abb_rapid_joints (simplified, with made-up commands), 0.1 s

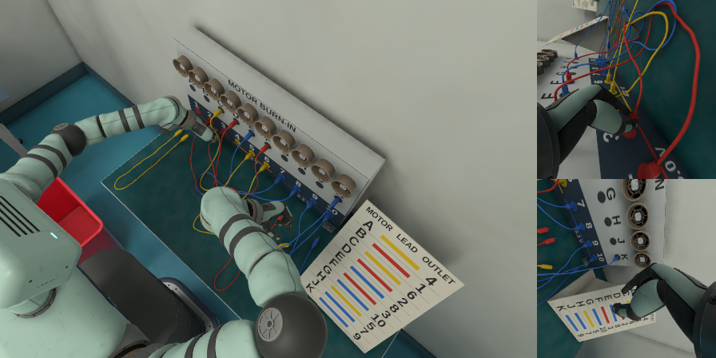R joints 137 60 -118 127 -138 102 -132, 464 -218 302, -2 -57 -82, 100 -3 0, 12, tips 13 22 104, 13 57 105, 6 36 62. L joints 52 47 -41 71 106 -53 -77, 642 216 67, 58 0 -82, 1 100 1, 1, tips 12 -29 105, 13 -49 106, 5 -38 52. Torso joints 227. Base. Camera 228 -337 1075, 37 27 -89, 65 -76 4
T_ROB_R: MoveAbsJ [137.2,59.6,-118.4,126.6,-138.3,101.9,-131.7], v10, fine, tool0;
T_ROB_R: g_MoveTo 12.1;
T_ROB_R: Set_thumb [12.5,21.8,104.0];
T_ROB_R: Set_index [13.1,56.6,105.4];
T_ROB_R: Set_middle [5.6,36.5,61.8];
T_ROB_L: MoveAbsJ [52.2,47.0,-41.3,71.1,105.7,-52.9,-76.5], v10, fine, tool0;
T_ROB_L: g_MoveTo 1.4;
T_ROB_L: Set_thumb [12.2,-29.4,104.8];
T_ROB_L: Set_index [13.1,-48.8,106.3];
T_ROB_L: Set_middle [5.5,-37.9,52.2];
Set_torso [226.6];
Set_base [0.0,0.0,0.0];

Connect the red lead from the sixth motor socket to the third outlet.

T_ROB_R: MoveAbsJ [137.1,59.6,-118.4,126.6,-138.3,101.8,-131.8], v10, fine, tool0;
T_ROB_R: g_MoveTo 12.5;
T_ROB_R: Set_thumb [12.3,21.7,104.0];
T_ROB_R: Set_index [12.9,57.1,105.4];
T_ROB_R: Set_middle [5.5,36.5,62.0];
T_ROB_L: MoveAbsJ [52.2,46.9,-41.3,71.0,105.6,-52.8,-76.6], v10, fine, tool0;
T_ROB_L: g_MoveTo 0.0;
T_ROB_L: Set_thumb [13.2,-42.4,100.8];
T_ROB_L: Set_index [15.5,-34.5,101.2];
T_ROB_L: Set_middle [5.5,-38.0,52.1];
